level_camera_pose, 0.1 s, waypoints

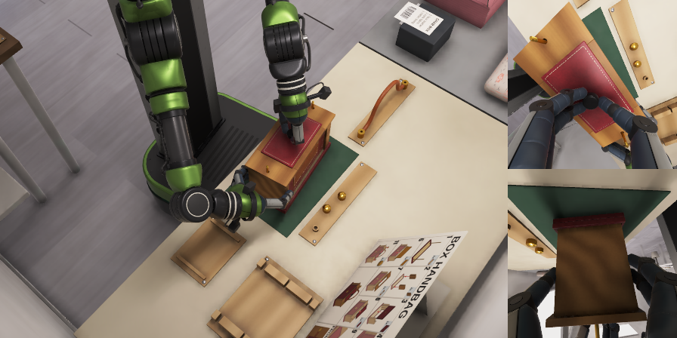R -15 1167 638, 43 59 69, -85 0 53, 94, tips 0 -55 146, 12 56 147, -12 56 147. L 43 1085 725, 0 100 0, 26 0 -97, 15, tips 0 16 145, 12 -16 147, -12 -15 146. Base. Camera 2039, -4 86 50, 100 4 0
R496792410543559569415500553094t500500500i500500500m500500500 L511771431500600500526500403015t500500500i500500500m500500500 B500500500

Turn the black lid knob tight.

R496792410543559569415500553080t500511501i500491501m500492501 L511771431500600500526500403023t500504500i500496500m500496500 B500501500
